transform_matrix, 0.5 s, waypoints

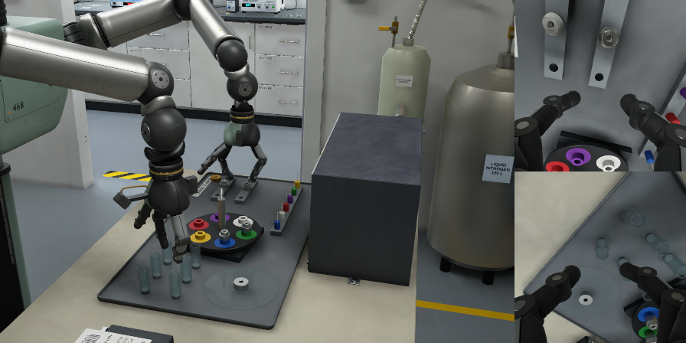R 586 -228 120, -1 0 -100, -78 62 1, 40, tips 0 -30 145, 23 101 131, 0 28 147, -23 101 131. L 564 225 84, -1 -1 -100, 98 19 -1, 41, tips 0 30 145, 23 -102 129, 0 -28 147, -23 -102 129. Base. Camera 1036 -1081 670, -29 88 -38, 95 31 0
right matrix: -0.622 -0.783 -0.006 0.586 -0.783 0.622 0.003 -0.228 0.001 0.007 -1.000 0.120; gripper: 0.040; thumb: 0.000 -0.030 0.145; index: 0.023 0.101 0.131; middle: 0.000 0.028 0.147; ring: -0.023 0.101 0.131
left matrix: -0.194 0.981 -0.013 0.564 0.981 0.194 -0.007 0.225 -0.005 -0.014 -1.000 0.084; gripper: 0.041; thumb: 0.000 0.030 0.145; index: 0.023 -0.102 0.129; middle: 0.000 -0.028 0.147; ring: -0.023 -0.102 0.129
base: 0.000 0.000 0.000

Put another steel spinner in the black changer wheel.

right matrix: -0.622 -0.783 -0.006 0.586 -0.783 0.622 0.003 -0.228 0.002 0.006 -1.000 0.121; index: 0.023 0.103 0.129; middle: 0.000 0.027 0.147; ring: -0.023 0.103 0.129
left matrix: -0.246 0.969 -0.003 0.557 0.969 0.246 -0.006 0.280 -0.005 -0.004 -1.000 0.054; middle: 0.000 -0.028 0.146
